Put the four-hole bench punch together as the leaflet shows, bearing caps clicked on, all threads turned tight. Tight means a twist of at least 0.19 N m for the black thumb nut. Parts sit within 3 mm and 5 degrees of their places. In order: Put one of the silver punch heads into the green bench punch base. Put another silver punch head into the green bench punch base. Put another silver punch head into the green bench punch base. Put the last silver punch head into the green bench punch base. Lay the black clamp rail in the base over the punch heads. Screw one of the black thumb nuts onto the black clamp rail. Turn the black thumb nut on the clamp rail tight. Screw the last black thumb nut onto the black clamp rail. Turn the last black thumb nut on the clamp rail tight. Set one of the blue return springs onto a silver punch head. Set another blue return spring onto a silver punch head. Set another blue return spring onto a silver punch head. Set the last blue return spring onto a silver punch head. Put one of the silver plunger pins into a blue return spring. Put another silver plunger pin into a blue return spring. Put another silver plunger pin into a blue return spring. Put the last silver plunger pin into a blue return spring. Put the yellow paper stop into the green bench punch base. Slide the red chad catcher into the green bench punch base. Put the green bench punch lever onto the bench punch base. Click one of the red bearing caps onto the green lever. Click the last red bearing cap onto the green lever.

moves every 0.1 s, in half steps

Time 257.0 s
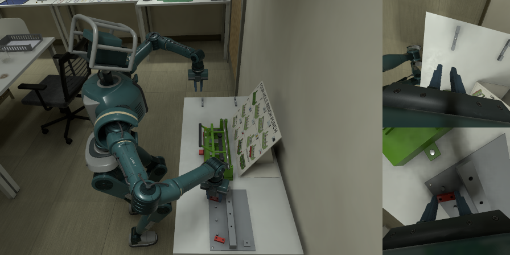C542 R512748408501600500595499468039e454673363 L500716569501600500600499497020e438657611

R502480504
R506456527
R509434550500496500500
R511424569500494500500
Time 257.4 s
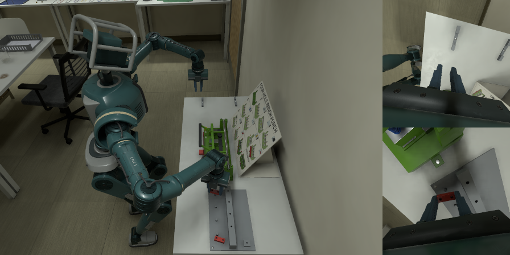C542 R514739413501600501595499469039e456672364 L500716569501600500600499497020e438657611

R513426579500494500500
R515430583500492500500
R517438587500492500500
R519458594500492500500e567482557 Le500500500
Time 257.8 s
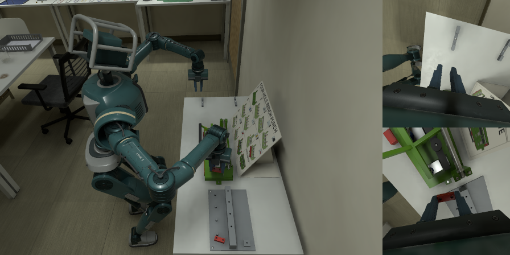C542 R516723431501600501597499474039e468669372 L500716569501600500600499497020e438657611

R519478602500492500500e571484568
R519492605500492500500
R520498608500492500500
R520498608502492501500
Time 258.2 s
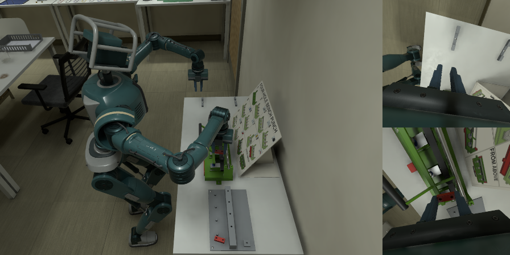C542 R521720454501600500598499480039e483667388 L500716569501600500600499497020e438657611

R520498608500490500500
R520496608501490498500
R521496606501492498500
R521496606501492498500
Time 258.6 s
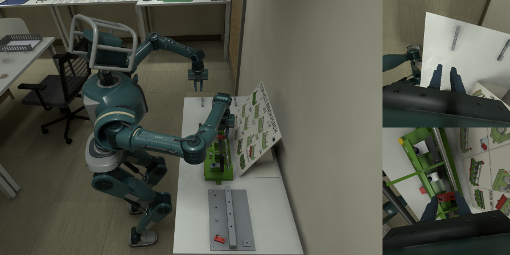C542 R525719478500600500599500486039e493667409 L500716569501600500600499497020e438657611

R521498606501490498500
R521498606501490498500
R521496606501492498500
R519498597500492497500
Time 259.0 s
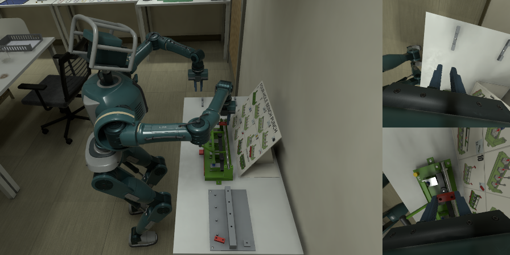C542 R529719501500600500600500493039e497667433 L500716569501600500600499497020e438657611

R516500581500492497500
R512506556
R508510531500498500500
R505510512
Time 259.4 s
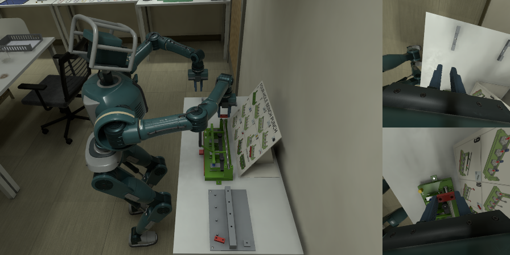C542 R531720514500600500600500497039e496668448 L500716569501600500600499497020e438657611

R503508505
R502506501
R500504500
R500502500
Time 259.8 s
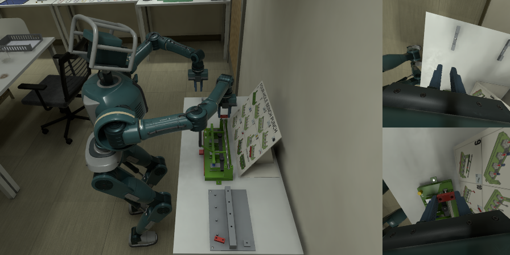C542 R532721515500600500600500497039e495668449 L500716569501600500600499497020e438657611

hold
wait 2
R499502502497498500500
R499504502492498501500
R500506500
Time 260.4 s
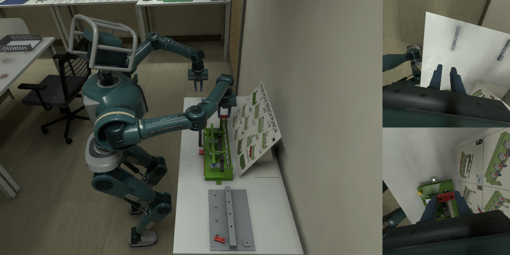C542 R531722515500600497600500498039e495668451 L500716569501600500600499497020e438657611

R501510498497500500500
R500512500
R500512500
R500512500
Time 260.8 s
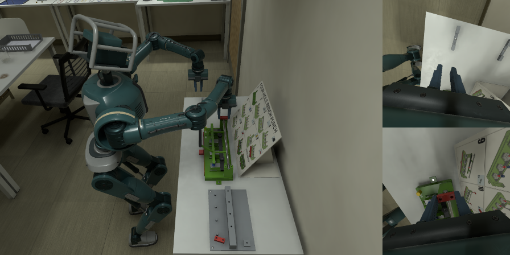C542 R532724515500600496600500498039e495669451 L500716569501600500600499497020e438657611

R500514500
R500512500
R500514500
R500518500
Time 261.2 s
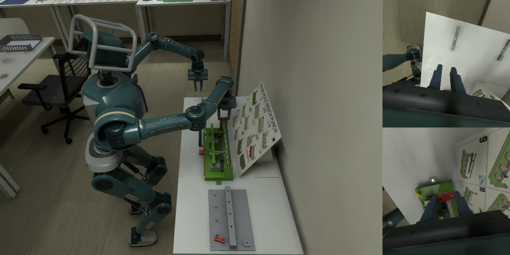C542 R531725515500600496600500498039e495670451 L500716569501600500600499497020e438657611

R500522500
R500526500
R502502501
hold
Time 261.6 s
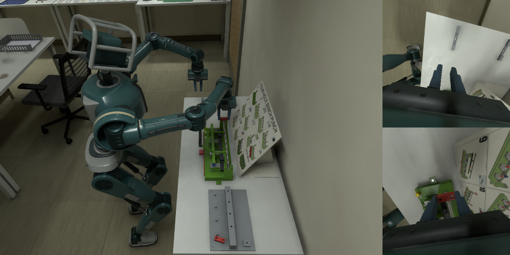C542 R531725515500600496600500498039e495670451 L500716569501600500600499497020e438657611

hold
hold
hold
hold
R500498500
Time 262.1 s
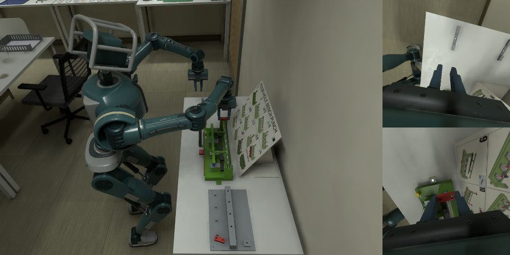C542 R531725515500600496600500498039e495670451 L500716569501600500600499497020e438657611

R500496500
R500494500
hold
hold
R500500500
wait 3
R500500500500500500510
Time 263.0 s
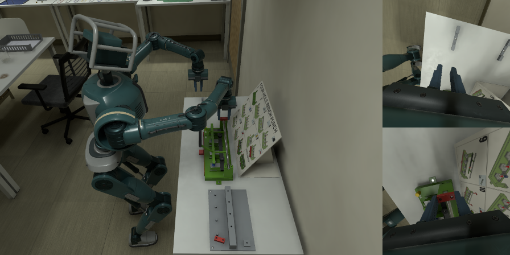C542 R531725515500600496600500498039e495670451 L500716569501600500600499497020e438657611

R500500500500500500508
hold
hold
R500492500
R500476500499500502500
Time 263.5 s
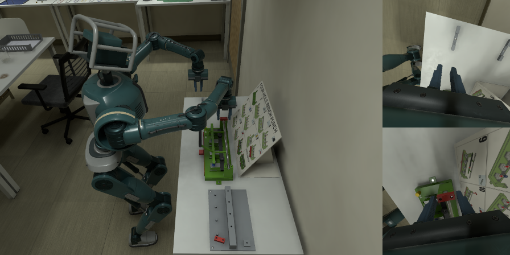C542 R532725515500600496600500498047e495670451 L500716569501600500600499497020e438657611

R498466487499496502500
R493476454500488500500
R491492420500482500500
R489500400502478501500
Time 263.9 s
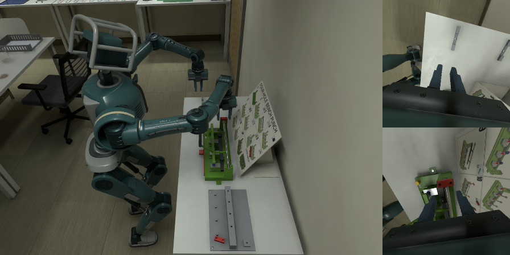C542 R530720506501600496600499506047e497667440 L500716569501600500600499497020e438657611

R488502393502476501483
R487502390502474501500
R489502392499474502500
R488502393499474502500
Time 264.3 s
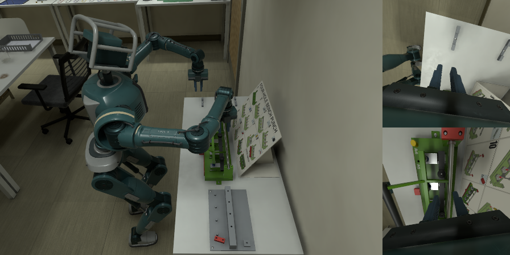C542 R528720482502600497597499525030e495667416 L500716569501600500600499497020e438657611

R488502393500474503500
R487502390502476501500
R486502392502476501500
R488502393499474502500
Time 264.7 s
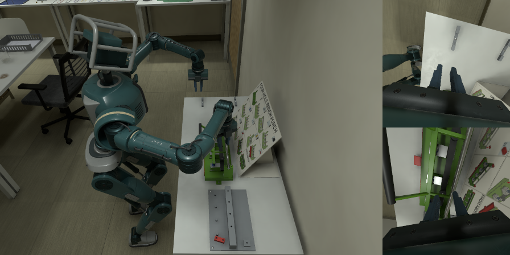C542 R525720459502600498590499543030e487668394 L500716569501600500600499497020e438657611

R488502393499474502500
R488502393499476502500
R489502394502476501500
R488504393502474501500
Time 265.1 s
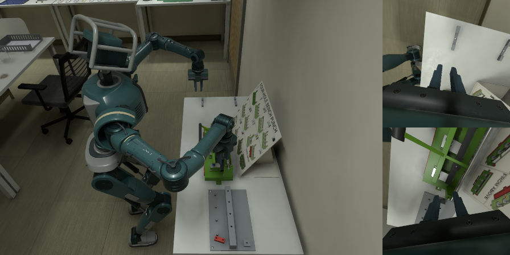C542 R523721436502600499581499559030e474669378 L500716569501600500600499497020e438657611

R488510393499474502500
R488518396499476502500
R489524397499476502500
R489528397500476500500
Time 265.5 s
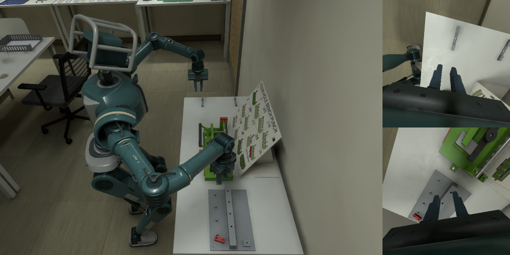C542 R521724412501600499568500573030e460670366 L500716569501600500600499497020e438657611

R489528397500476500500
R488528396499476502500
R488528399500476503500
R489530397502474501500
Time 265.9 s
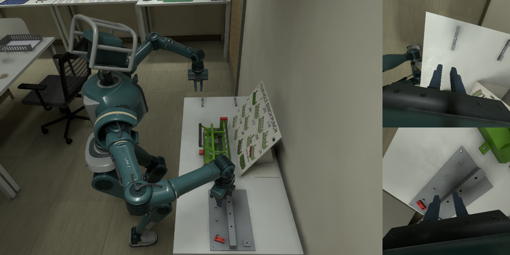C542 R518731390501600500554500584030e448671360 L500716569501600500600499497020e438657611

R489530397500474500500
R488528399500476500500
R489524410499480502500
R493518435497484500500
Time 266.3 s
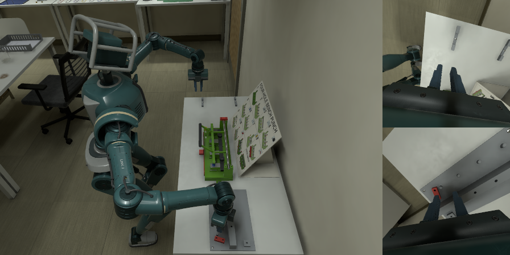C542 R516737369500600501538499593030e442671358 L500716569501600500600499497020e438657611

R496512459498490499500
R497506479500494500500
R499502492
R500502497
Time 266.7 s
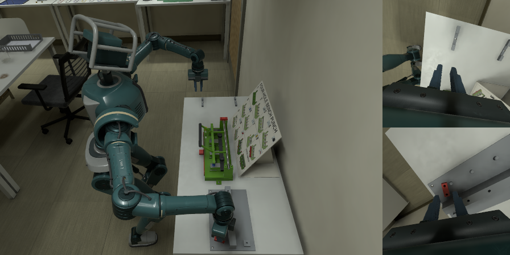C542 R515738363500600500533500595030e441671358 L500716569501600500600499497020e438657611

hold
hold
R502520501
R502540501
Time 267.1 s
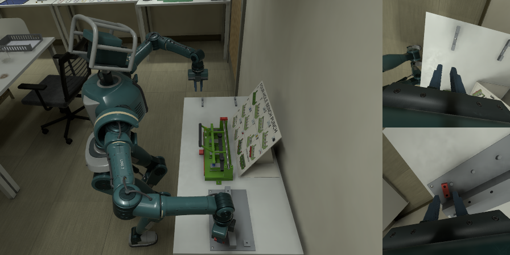C542 R515742363500600500533500594030e441671358 L500716569501600500600499497020e438657611

R500540500
R500530500
R500520500
R500512500
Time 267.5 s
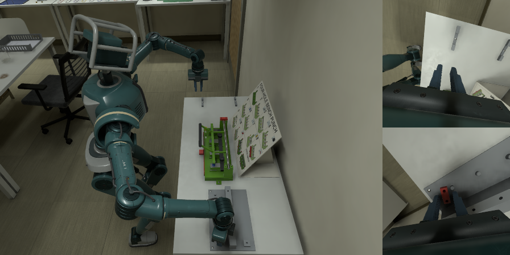C542 R516748363500600500533500594030e443672358 L500716569501600500600499497020e438657611

hold
hold
R500500500500500500478
hold
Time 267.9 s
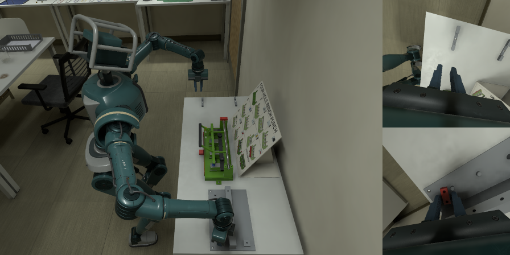C542 R515748363500600500533500594022e443672358 L500716569501600500600499497020e438657611

hold
hold
R500498500
R500484500
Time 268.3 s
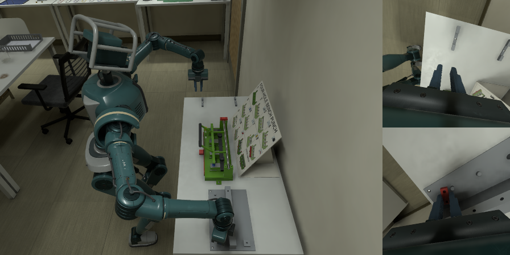C542 R515748363500600500533500594015e443672358 L500716569501600500600499497020e438657611

R500468506
R506452529500496500500
R513442554500494500500
R518450580500490500500
